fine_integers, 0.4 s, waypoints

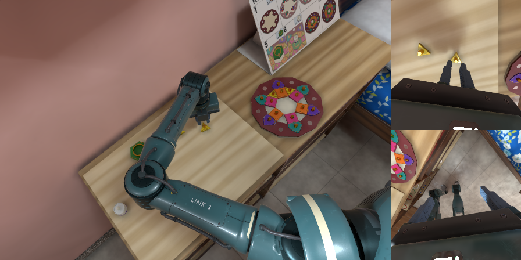R 371 -189 1053, 0 0 -100, 0 -100 0, 110. L 466 393 889, 1 -1 -100, 12 -99 1, 20. Base. Camera 45 357 1668, 44 8 -89, -5 -99 -11
37090,-18939,105259,-31409,6,6,11000,46613,39342,88926,31230,1915,116,1978,0,0,0

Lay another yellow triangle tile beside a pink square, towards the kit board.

37092,-18942,105263,-31410,4,4,11000,46657,39261,85227,31239,1927,114,1978,-1,-17,-1
